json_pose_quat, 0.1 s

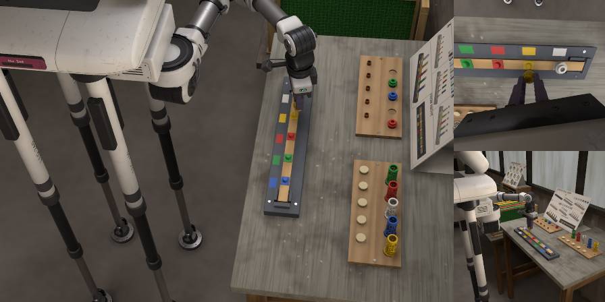R 559 82 970, 0 1 -100, -27 96 1, 18. Base. Camera 683 -1177 2352, -16 60 -78, 98 18 -7
{"arm": {"position": [0.559, 0.082, 0.970], "rotation": [0.001, 0.137, -0.991, -0.003], "gripper": 0.018}, "base": [0.000, 0.000, 0.000]}

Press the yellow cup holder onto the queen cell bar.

{"arm": {"position": [0.556, 0.078, 0.967], "rotation": [0.002, 0.137, -0.991, -0.001], "gripper": 0.009}}
